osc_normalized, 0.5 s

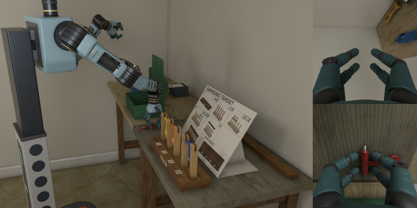R 519 -121 15, 0 0 -100, -96 28 0, 26, tips 19 -21 131, 19 21 131, -19 21 131, -19 -20 131. L 571 378 484, 79 50 -35, -28 -21 -94, 23, tips 18 20 131, 19 -20 131, -19 -20 131, -19 20 131. Base. Camera -300 -1377 669, 52 79 -33, 83 -55 0

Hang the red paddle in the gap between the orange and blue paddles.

[0.000, -0.003, -0.002, 0.000, 0.000, 0.000, 0.71, 0.000, 0.035, 0.000, 0.000, -0.029, 0.000, 0.000, -0.028, 0.000, 0.000, 0.027, 0.000, 0.000, 0.000, 0.000, 0.000, 0.000, 0.000, 0.58, 0.000, 0.000, 0.000, 0.000, 0.000, 0.000, 0.000, 0.000, 0.000, 0.000, 0.000, 0.000, 0.000, 0.000, 0.000]
